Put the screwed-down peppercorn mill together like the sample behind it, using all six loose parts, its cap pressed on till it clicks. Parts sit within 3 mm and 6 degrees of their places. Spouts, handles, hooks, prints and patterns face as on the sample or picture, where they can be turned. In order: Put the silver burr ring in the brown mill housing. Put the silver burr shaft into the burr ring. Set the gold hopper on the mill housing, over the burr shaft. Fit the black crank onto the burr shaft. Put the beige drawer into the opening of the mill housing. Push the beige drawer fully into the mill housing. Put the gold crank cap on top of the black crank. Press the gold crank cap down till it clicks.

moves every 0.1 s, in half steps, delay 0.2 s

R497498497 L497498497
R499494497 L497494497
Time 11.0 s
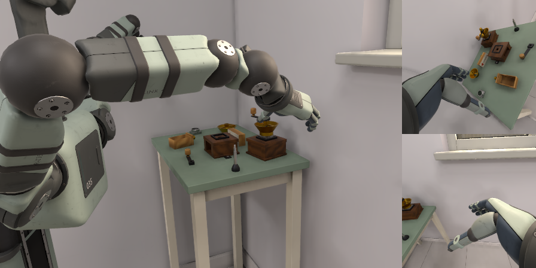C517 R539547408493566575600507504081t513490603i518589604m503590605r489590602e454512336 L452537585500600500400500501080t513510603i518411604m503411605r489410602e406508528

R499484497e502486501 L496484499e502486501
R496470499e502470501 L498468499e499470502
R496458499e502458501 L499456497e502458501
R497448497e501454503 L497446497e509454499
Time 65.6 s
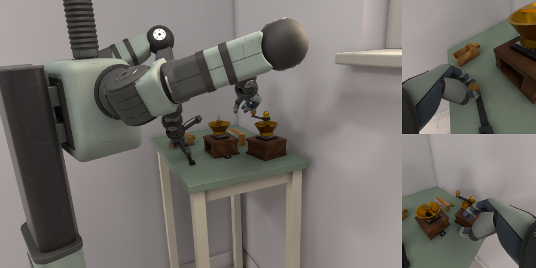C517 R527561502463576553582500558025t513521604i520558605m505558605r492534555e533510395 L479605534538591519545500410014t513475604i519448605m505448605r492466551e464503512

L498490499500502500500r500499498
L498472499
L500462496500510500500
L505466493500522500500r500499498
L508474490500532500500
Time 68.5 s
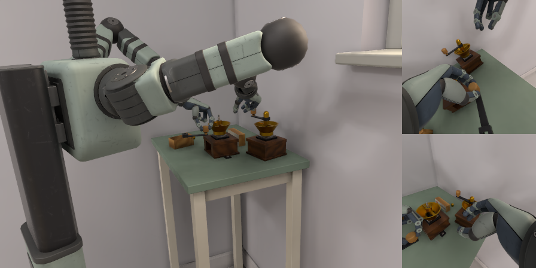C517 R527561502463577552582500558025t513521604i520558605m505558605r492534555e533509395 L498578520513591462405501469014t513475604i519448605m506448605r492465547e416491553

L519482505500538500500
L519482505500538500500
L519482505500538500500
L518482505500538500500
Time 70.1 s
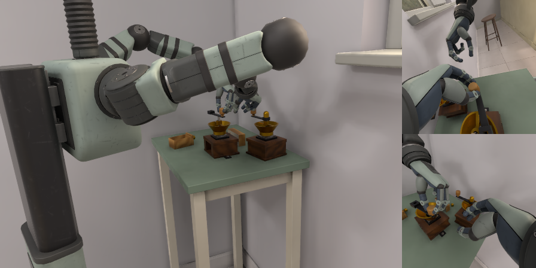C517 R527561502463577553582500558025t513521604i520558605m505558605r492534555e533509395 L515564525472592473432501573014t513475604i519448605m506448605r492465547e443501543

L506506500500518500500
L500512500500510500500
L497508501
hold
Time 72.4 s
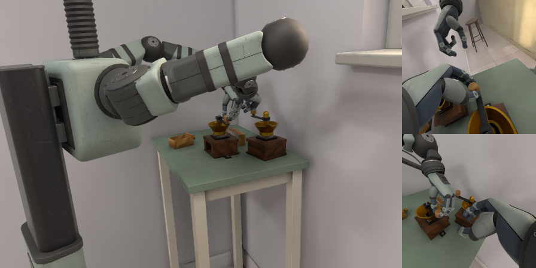C517 R527561502463576553582500558025t513521604i520558605m505558605r492534555e533509395 L518573526467592480443497582014t513475604i519448605m506448605r492465547e452510539

hold
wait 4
Lt501491497i500505498m499505498
Lt499500500i500501500m500501500
Lt500501500i500499500m500499500
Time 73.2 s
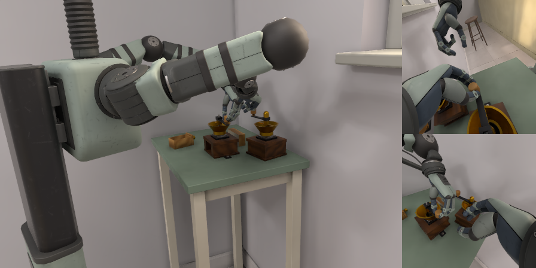C517 R527561502463576553582500558025t513521604i520558605m505558605r492534555e533509395 L517573527466592481443496582014t513475604i519448605m506448605r492465547e452509539

hold
Lt501500500i499499500m500499500
Lt500501500i500499500m500498500
Lt500505500i500494500m500494500
Lt500508500i500489500m500490500r500501504
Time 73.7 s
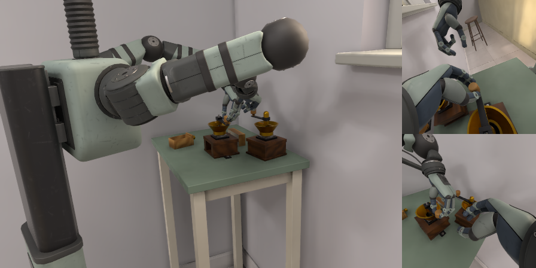C517 R527561502463576553582500558025t513521604i520558605m505558605r492534555e533509395 L517573527466592481443496582018t513477604i519446606m505446605r492465547e452509539

Lt500510500i500488500m500489500
Lt500511500i500489500m500489500r500500505
Lt500512500i500490500m500489500r500501505
Lt500512500i500490500m500489500
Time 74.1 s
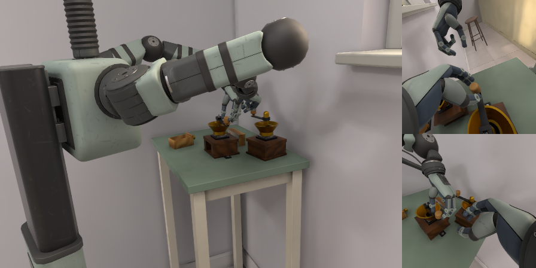C517 R527561502463576553582500558025t513521604i520558605m505558605r492534555e533509395 L517573527466592481443496582037t513485604i520435606m505436605r492466550e452509539

Lt500512500i500489500m500489500r500501503
Lt500509500i500491500m500491500
Lt500505500
hold
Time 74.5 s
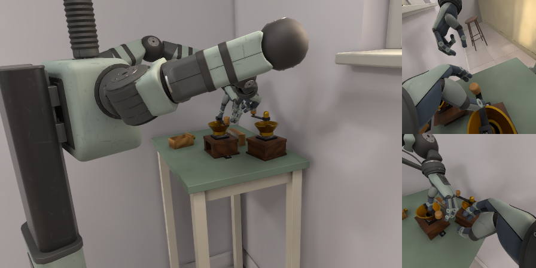C517 R527561502463576553582500558025t513521604i520558605m505558605r492534555e533509395 L517573527466592481443496582065t512500605i520422606m505422605r492466555e452509539

hold
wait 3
L498490499
L501474503
L505448504
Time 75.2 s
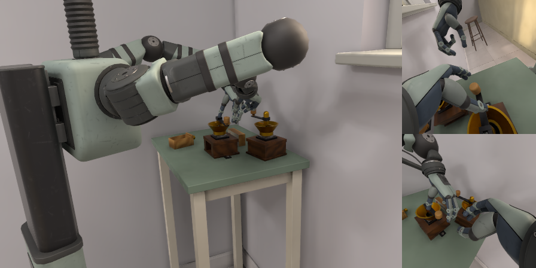C517 R527561502463576553582500558025t513521604i520558605m505558605r492534555e533509395 L518573527466592481443496582072t512503605i520418606m505418605r492466555e452509539

L507422505
L503426510503492499500
L493460519505478498500
L487490527508466497500
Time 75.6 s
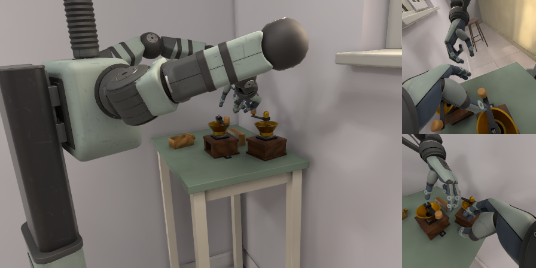C517 R527561502463576553582500558025t513521604i520558605m505558605r492534555e533509395 L519560528467592481441495581072t512503605i520418606m505418605r492466555e451505537

L485506528510462497500
L485510528510462497500
L487512527510464497500
L487512527510464497500
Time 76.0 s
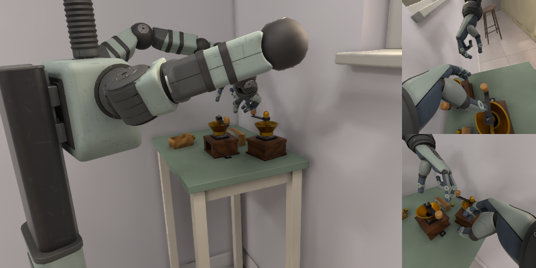C517 R527561502463576553582500558025t513521604i520558605m505558605r492534555e533509395 L517560534474594479422492563072t512503605i520418606m505418605r492466555e443496541

L487514527510462497500
L486512527511462498500e470484512
L486512525512464496500e472486511
L487512527510464495500e476486506
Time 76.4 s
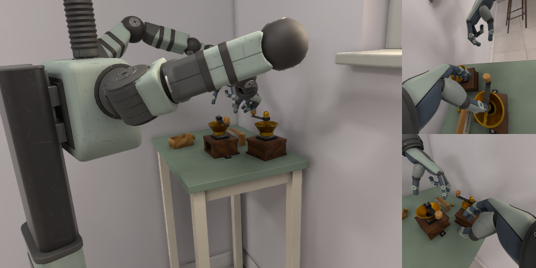C517 R527561502463576553582500558025t513521604i520558605m505558605r492534555e533509395 L515563540481596480408490539072t512503605i520418606m505418605r492466555e436491543

L487512527510464497500e482488502
L488512525510462497500
L489512524510464497500
L488512525510464497500
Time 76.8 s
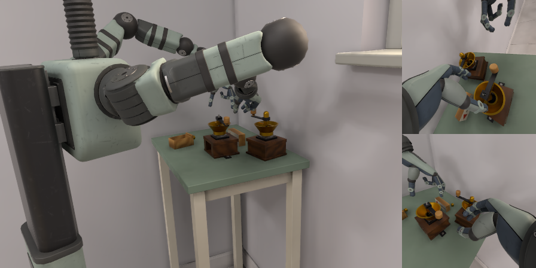C517 R527561502463576552582500558025t513521604i520558605m505558605r492534555e533510395 L513566545488598483401490512072t512503605i520418606m505418605r492466555e430488544

L487512527511462498500
L487512527511462498500
L488512525510464497500
L488512525510464497500
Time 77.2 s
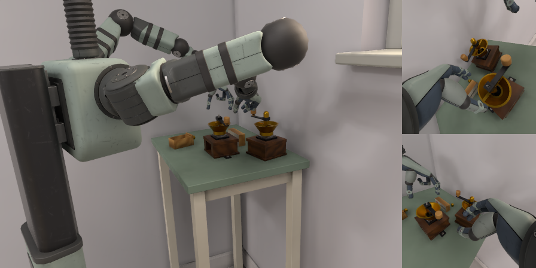C517 R527561502463576552582500558025t513521604i520558605m505558605r492534555e533509395 L511569551493599488402491484072t512503605i520418606m505418605r492466555e428485543

L486512525510464497500
L485514522509464499500
L483514521508462501500
L483512521509462504500
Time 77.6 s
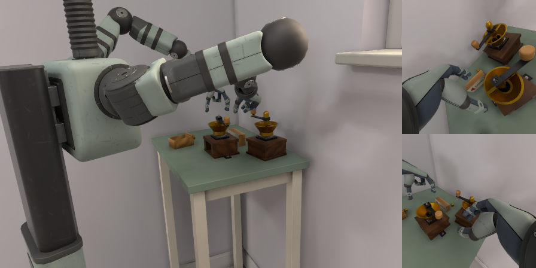C517 R527561502463577552582500558025t513521604i520558605m505558605r492534555e533509395 L509572557497600493410495458072t512503605i520418606m505418605r492466555e428484542

L481512521509464505500
L480514518506464507500
L478514517506462507500
L477512517505462508500
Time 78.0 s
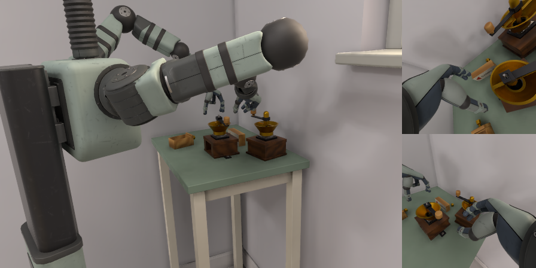C517 R527561502463576553582500558025t513521604i520558605m505558605r492534555e533509395 L505575562495600497425494434072t512503605i520418606m505418605r492466555e432483539

L475512516503464508500
L475512516503464508500
L475512516503464510500
L475512516505462510500
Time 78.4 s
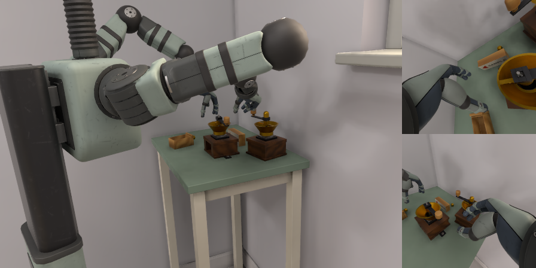C517 R527561502463576553582500558025t513521604i520558605m505558605r492534555e533509395 L501578565490599498446493416072t512503605i520418606m505418605r492466555e438485535

L474512518505462510500
L475514516503464510500
L475512516503464510500
L474514518503464510500
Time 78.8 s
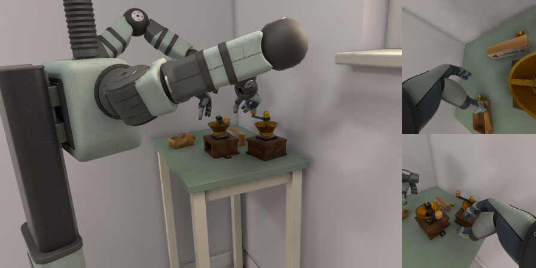C517 R527561502463576553582500558025t513521604i520558605m505558605r492534555e533509395 L495581569483599496471491405072t512503605i520418606m505418605r492466555e444488532

L474514518503464510500
L475512516503464510500
L475512516505464510500
L475514516505462510500
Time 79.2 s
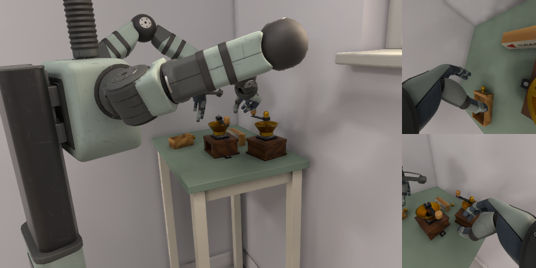C517 R527561502463576553582500558025t513521604i520558605m505558605r492534555e533509395 L490584572478597492498492400072t512503605i520418606m505418605r492466555e450494531

L475514516503462508500
L474512518503464508500
L473512520503464510500
L474516518503464510500e536558479
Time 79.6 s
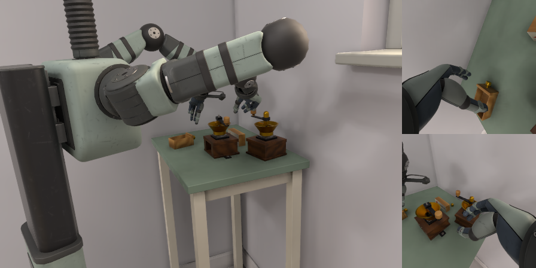C517 R527561502463576553582500558025t513521604i520558605m505558605r492534555e533509395 L485587576474596488526495403072t512503605i520418606m505418605r492466555e456502529

L475522516503466510500e535564477
L481528510503476508500
L488534504503486503500
L493530502
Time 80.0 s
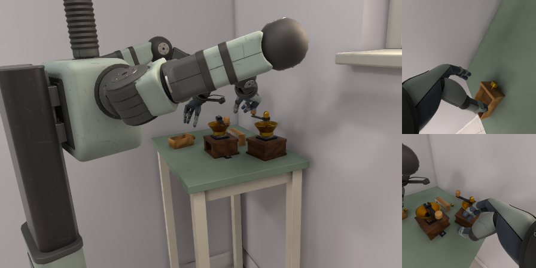C517 R527561502463576553582500558025t513521604i520558605m505558605r492534555e533510395 L481591579470594483548499412072t512503605i520418606m505418605r492466555e462514526

L494516500
L494504500
hold
L496500499
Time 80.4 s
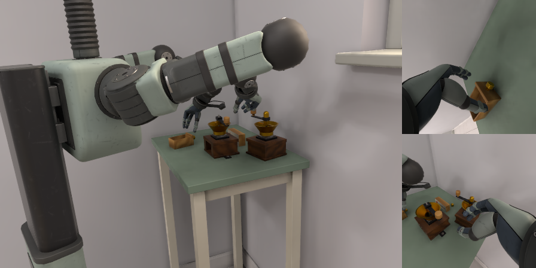C517 R527561502463576553582500558025t513521604i520558605m505558605r492534555e533509395 L480596580470594483550500413072t512503605i520418606m505418605r492466555e463518526

hold
hold
L493510495t500497500i500502500m500503500
L489520489t500498500i500499500m500501500
L484530485500498500500t500492501i500502500m500504500r500500499
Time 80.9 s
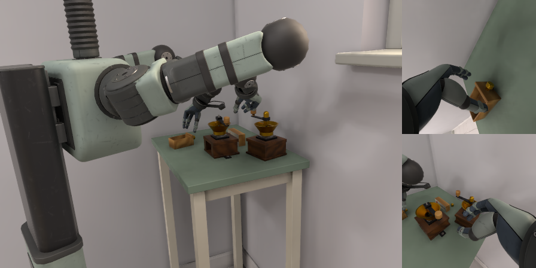C517 R527561502463576553582500558025t513521604i520558605m505558605r492534555e533509395 L480596579470594483550500413071t512502605i520419606m505419605r492466555e463518526

L482536485t500499500i500501500m500501500r500499500
L484534485t500497500i500499500m500502500
L488526487t500491500i500503501m500505500r500500499
L492514493t500502500i500501500m500500499r500501500
